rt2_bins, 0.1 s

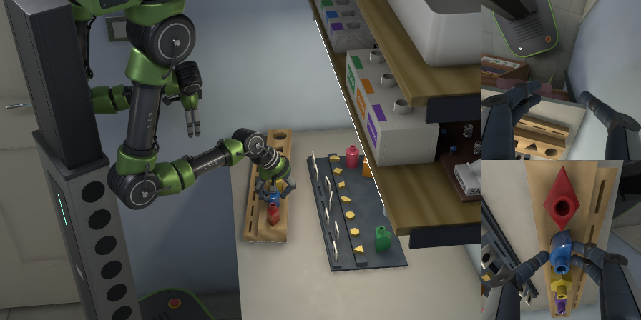R 377 -209 890, 10 18 -98, -84 55 2, 32, tips 0 -26 145, 12 23 146, -12 22 146. L 334 191 939, 0 1 -100, 38 93 1, 60, tips 0 39 145, 12 -38 146, -12 -38 146. Base. Camera -474 -1446 2108, 42 69 -59, 84 -55 -5

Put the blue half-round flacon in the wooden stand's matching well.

0 128 128 128 128 128 128 172 128 128 128 128 128 128 128 129 128 128 128 128 128 128 128 134 128 128 128 128 128 128 128 128 128 128 128 128
